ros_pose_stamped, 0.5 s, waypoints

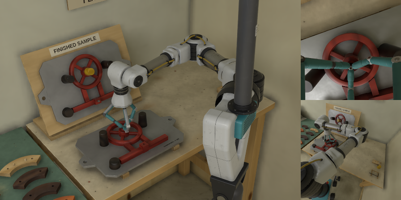R 520 -105 47, 0 0 -100, -93 -36 0, 6, tips 0 -9 168, 8 5 168, -8 5 168. Base. Camera -320 1039 1141, 44 -71 -55, -86 -51 -2
pose: {position: {x: 0.5200, y: -0.1051, z: 0.0468}, orientation: {x: -0.823, y: 0.568, z: -0.002, w: 0.001}}
gripper: {position: 0.0062}
thumb: {thumb_x: 0.0000, thumb_y: -0.0093, thumb_z: 0.1681}
index: {index_x: 0.0080, index_y: 0.0054, index_z: 0.1676}
middle: {middle_x: -0.0084, middle_y: 0.0047, middle_z: 0.1677}
base: {forward: 0.0000, left: 0.0000, turn_left: 0.000}

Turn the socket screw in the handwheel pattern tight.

pose: {position: {x: 0.5199, y: -0.1050, z: 0.0463}, orientation: {x: -0.777, y: 0.629, z: -0.003, w: 0.000}}
gripper: {position: 0.0000}
thumb: {thumb_x: 0.0000, thumb_y: -0.0039, thumb_z: 0.1638}
index: {index_x: 0.0012, index_y: 0.0006, index_z: 0.1626}
middle: {middle_x: -0.0007, middle_y: 0.0007, middle_z: 0.1627}
